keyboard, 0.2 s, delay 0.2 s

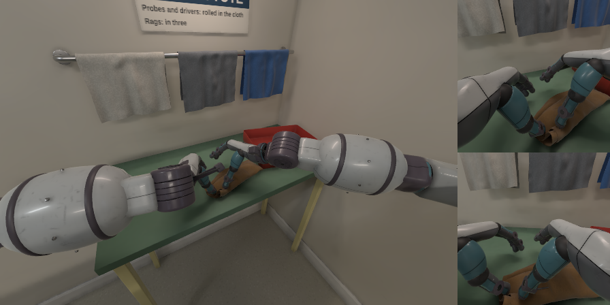R -32 390 493, -61 79 -2, -34 -24 91, 119, tips 22 -14 152, 30 128 154, 5 130 155. L -79 402 454, 32 85 41, 46 24 -86, 84, tips 21 -6 154, 30 -110 154, 6 -111 154. Base. Head -17 33. Camera 437, 0 54 84, 100 0 0

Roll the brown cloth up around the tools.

R> thumb 0 0 -1 L> z6 thumb 0 1 0
